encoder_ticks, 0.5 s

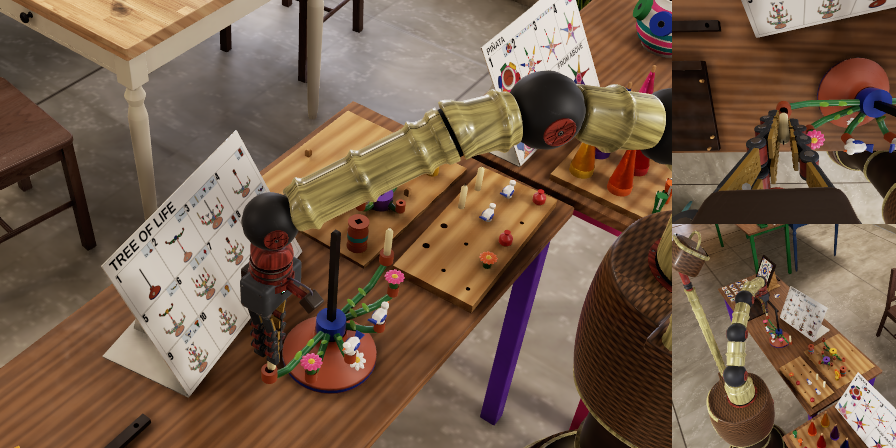R joints -59 47 16 51 0 65 50, 433 674 201, 0 0 -100, 16 -99 0, 11. Torso joints 272. Base. Camera -284 1311 1387, 49 -53 -69, -71 -71 4
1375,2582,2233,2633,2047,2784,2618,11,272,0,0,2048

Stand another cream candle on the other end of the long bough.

1376,2587,2234,2630,2040,2779,2627,7,272,0,0,2048
